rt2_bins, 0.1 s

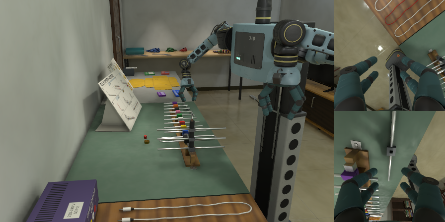R 146 -513 81, 4 35 -94, -99 10 0, 49, tips 18 -32 131, 19 33 131, -19 33 131, -19 -33 131. L 294 408 314, -2 1 -100, 56 -83 -1, 50, tips 19 33 131, 19 -33 131, -19 -33 131, -19 33 131. Base. Camera 864 990 579, -33 -88 -33, -93 36 -1

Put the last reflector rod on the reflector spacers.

0 128 128 124 128 128 127 142 128 128 128 128 128 128 128 128 128 128 128 128 128 128 128 128 128 128 141 128 128 128 128 128 128 128 128 128 128 128 128 128 128 128
